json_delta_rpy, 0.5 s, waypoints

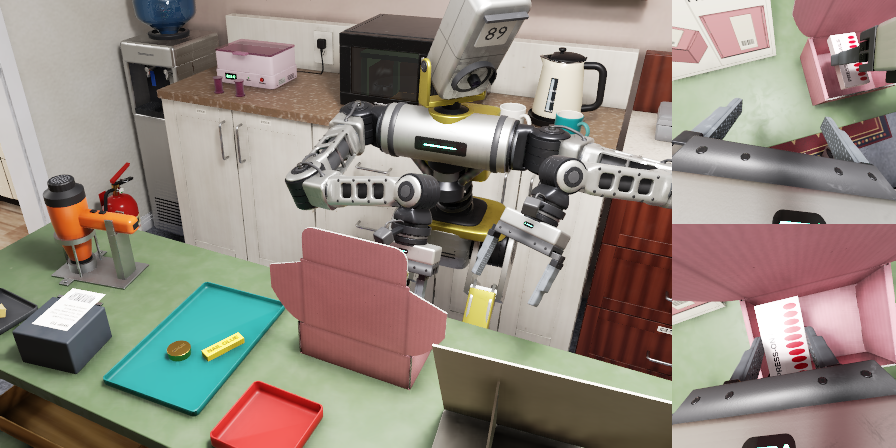R 522 52 108, 39 -1 -92, -3 -100 0, 57. L 441 221 156, 51 -25 -82, -45 -89 0, 110. Base. Camera 1337 323 770, -78 -37 -50, -42 91 -2

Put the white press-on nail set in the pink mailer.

{"right": {"position": {"x": 4.9, "y": -0.4, "z": -33.7}, "rotation": {"roll": 0.1, "pitch": 0.0, "yaw": 0.1}, "grip": 0.43}, "left": {"position": {"x": 0.0, "y": 0.1, "z": -0.2}}, "base": {"forward": 0.1, "left": 0.0, "turn_left": 0.0}}
